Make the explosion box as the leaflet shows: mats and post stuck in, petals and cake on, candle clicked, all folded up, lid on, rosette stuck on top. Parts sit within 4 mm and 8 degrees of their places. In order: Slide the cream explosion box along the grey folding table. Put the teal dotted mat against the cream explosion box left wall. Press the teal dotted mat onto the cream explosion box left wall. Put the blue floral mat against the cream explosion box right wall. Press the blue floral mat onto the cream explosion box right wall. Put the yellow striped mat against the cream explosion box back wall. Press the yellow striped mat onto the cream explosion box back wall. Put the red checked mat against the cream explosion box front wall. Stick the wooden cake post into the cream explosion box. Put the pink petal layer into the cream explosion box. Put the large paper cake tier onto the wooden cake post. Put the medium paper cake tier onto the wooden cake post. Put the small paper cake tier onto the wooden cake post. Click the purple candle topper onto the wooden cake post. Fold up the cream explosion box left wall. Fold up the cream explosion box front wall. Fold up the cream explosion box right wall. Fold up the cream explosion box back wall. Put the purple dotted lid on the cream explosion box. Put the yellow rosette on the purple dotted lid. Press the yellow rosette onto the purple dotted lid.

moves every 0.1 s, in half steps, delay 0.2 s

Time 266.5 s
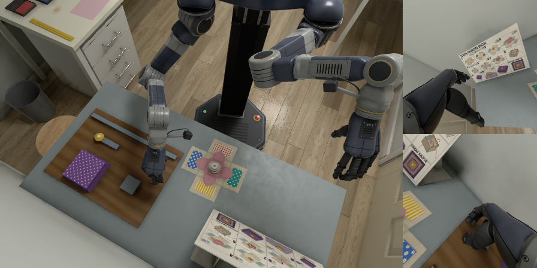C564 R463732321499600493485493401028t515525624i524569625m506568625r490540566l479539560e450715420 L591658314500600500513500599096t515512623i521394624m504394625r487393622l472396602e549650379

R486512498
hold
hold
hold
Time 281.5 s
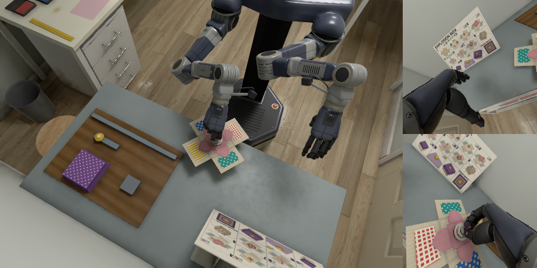C564 R517722359497600492474491404004t515539624i524557625m505558624r490543556l478541551e483721435 L592696343500600500533500594096t515512623i521394624m504394625r487393622l472396602e565687415

hold
hold
hold
Re489490504
Re471464510
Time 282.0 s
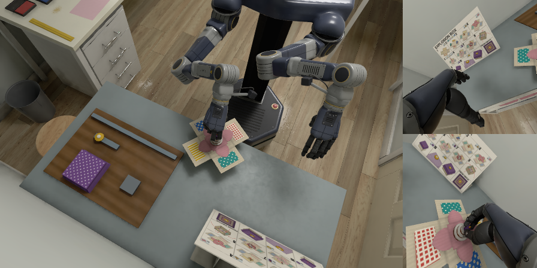C564 R517723359497600492474491404004t515539624i524557625m505558624r490543556l478541551e483721435 L591696343500600500533500594096t515512623i521394624m504394625r487393622l472396602e564687415

Re462446515
Re462438517
Re466436519
Re470432520
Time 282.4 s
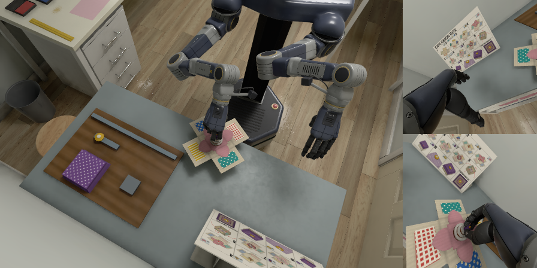C564 R517723359497600492474491404004t515539624i524557625m505558624r490543556l478541551e478714437 L591696343500600500533500594096t515512623i521394624m504394625r487393622l472396602e564688415

Re479436516
hold
Re496488505
hold
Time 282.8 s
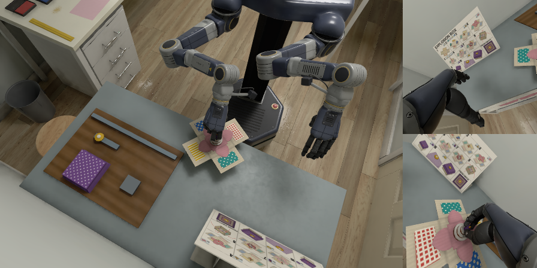C564 R517723359497600492474491404004t515539624i524557625m505558624r490543556l478541551e471700441 L591696343500600500533500594096t515512623i521394624m504394625r487393622l472396602e564687415

hold
hold
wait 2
Li501500500r500513502l500503502
Li502500500m501500500r500546492l502524507
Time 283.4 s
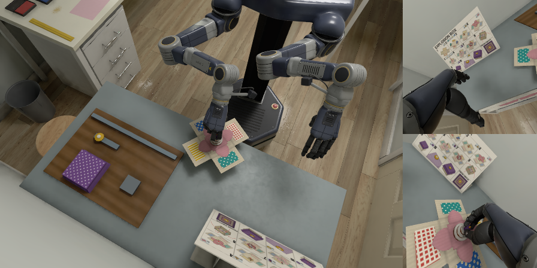C564 R517723359498600492474491404004t515539624i524557625m505558624r490543556l478541551e471698441 L591696343500600500533500594096t515512623i521394624m504394625r487393622l472396602e564687415

Li502500500m502500500r502561468l506556494
Lr503549450l507561465
Lr502520455l504537454
Lr501504476l501509465
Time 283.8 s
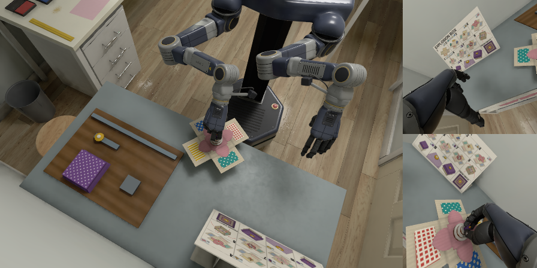C564 R517723359498600492474491404004t515539624i524557625m505558624r490543556l478541551e471698441 L591696343500600500533500594096t515512623i523395624m505394625r487440612l474425609e564687415

Ll500500488
Lr500500498l501500498
R504500501500504500500 Lr500500498l501500498
R506502500500512500500 Ll500499497
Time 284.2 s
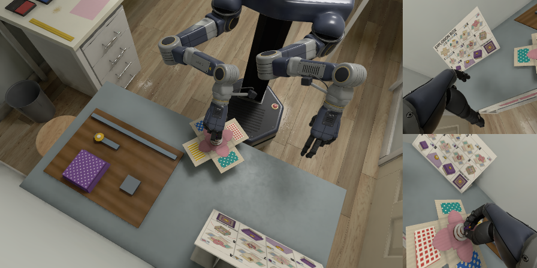C564 R517723359498600492474491404004t515539624i524557625m505558624r490543556l478541551e471698441 L591696343500600500533500594096t515512623i523394624m506394625r490460568l478462562e564688415

R510508498500520500500 Ll500499498
R512514495499526502500
R515518494499530502500
R515522494500532500500
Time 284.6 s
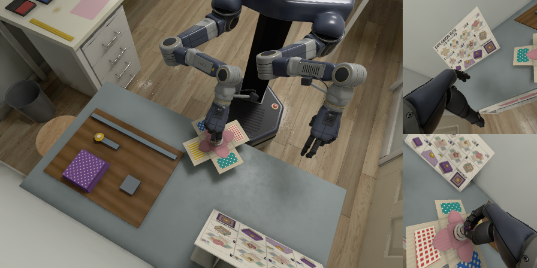C564 R518724358497600492466491406004t515539624i524557625m505558624r490543556l478541551e473698439 L591696343500600500533500594096t515512623i523394624m506394625r490460566l478461560e564688415

R515522494500534500500
R512522495500532500500e537496471
R511520496500526500500
R507514498500518500500
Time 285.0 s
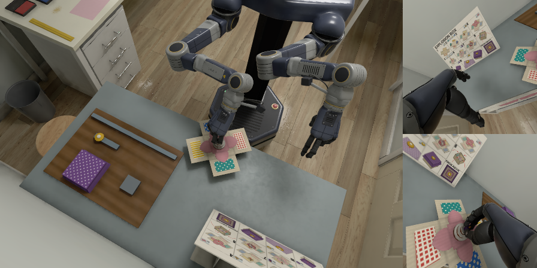C564 R521729357495600493445491417004t515539624i524557625m505558624r490543556l478541551e480698433 L591696343500600500533500594096t515512623i523394624m506394625r490460566l478461560e564688415

R506506500500510500500
R502502501
hold
hold
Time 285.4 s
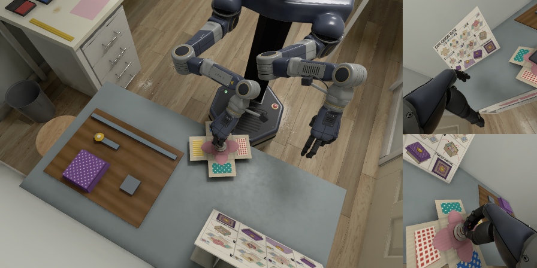C564 R522732356494600494433491426004t515539624i524557625m505558624r490543556l478541551e484698430 L592696343500600500533500594096t515512623i523394624m506394625r490460566l478461560e565688415

hold
L504496498497498500500
L514482486493492499500
L529462469484484497500
L545438449473476498500e525508464
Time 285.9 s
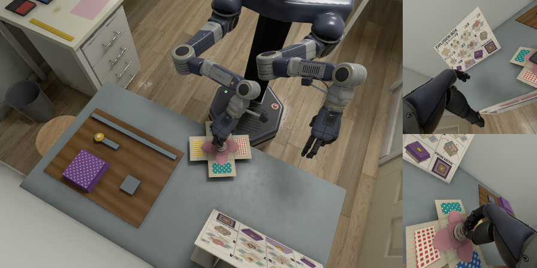C564 R522732356494600494433491426004t515539624i524557625m505558624r490543556l478541551e484698430 L592695342500600499532501595096t515512623i523394624m506394625r490460566l478461560e565688415

L560412435463468497500e536514452
L572390427454462495500e545508449
L577370427446458496500e552514447
L578354432439458495500e567514439
